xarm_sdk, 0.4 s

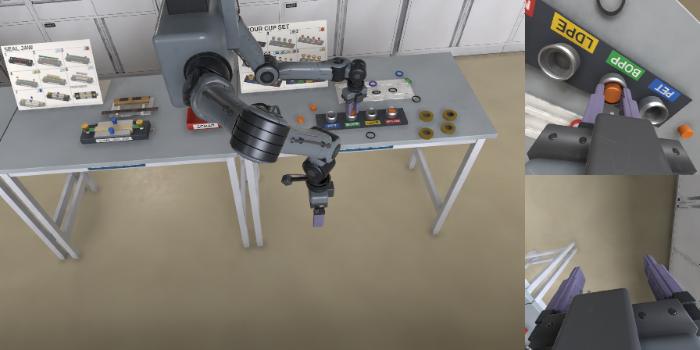R 322 -382 234, 0 0 -100, 0 -100 0, 94. L 556 244 56, 0 -1 -100, -93 -37 0, 27. Base. Camera 205 -1089 1265, -3 64 -77, 100 -3 -6
right.set_servo_cartesian([322.3, -381.8, 234.0, -180.0, 0.0, 0.0])
right.set_gripper_position(850)
left.set_servo_cartesian([555.8, 244.1, 55.6, 179.9, -0.4, -68.2])
left.set_gripper_position(242)
base.move(0.0, 0.0, 0.0)

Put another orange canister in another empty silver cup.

left.set_servo_cartesian([555.8, 244.1, 55.7, 179.4, -0.6, -68.2])
left.set_gripper_position(351)
base.move(0.2, 0.0, 0.0)
